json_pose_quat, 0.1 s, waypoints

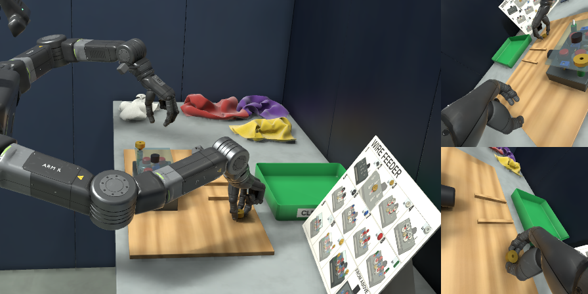R 688 -112 29, 0 0 -100, 68 73 0, 21, tips 15 26 124, 24 62 126, 7 62 125, -10 40 64, -21 39 58. L 511 285 134, 0 0 -100, -89 45 0, 31, tips 15 -24 125, 24 -70 126, 6 -70 125, -10 -40 66, -22 -39 59. Base. Camera 340 -1445 762, 19 91 -38, 98 -18 8
{"right": {"position": [0.688, -0.112, 0.029], "rotation": [0.001, -0.368, -0.930, 0.001], "gripper": 0.021, "thumb": [0.015, 0.026, 0.124], "index": [0.024, 0.062, 0.126], "middle": [0.007, 0.062, 0.125], "ring": [-0.010, 0.040, 0.064], "little": [-0.021, 0.039, 0.058]}, "left": {"position": [0.511, 0.285, 0.134], "rotation": [0.000, 0.525, -0.851, 0.002], "gripper": 0.031, "thumb": [0.015, -0.024, 0.125], "index": [0.024, -0.070, 0.126], "middle": [0.006, -0.070, 0.125], "ring": [-0.010, -0.040, 0.066], "little": [-0.022, -0.039, 0.059]}, "base": [0.000, 0.000, 0.000]}

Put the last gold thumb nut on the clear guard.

{"right": {"position": [0.686, -0.111, 0.048], "rotation": [-0.001, -0.365, -0.931, 0.000], "gripper": 0.006, "thumb": [0.016, 0.040, 0.121], "index": [0.023, 0.055, 0.123], "middle": [0.006, 0.057, 0.123], "ring": [-0.010, 0.040, 0.061], "little": [-0.021, 0.039, 0.056]}, "left": {"position": [0.511, 0.284, 0.134], "rotation": [0.000, 0.523, -0.852, 0.002], "thumb": [0.015, -0.023, 0.125], "middle": [0.006, -0.071, 0.125], "little": [-0.021, -0.039, 0.059]}}
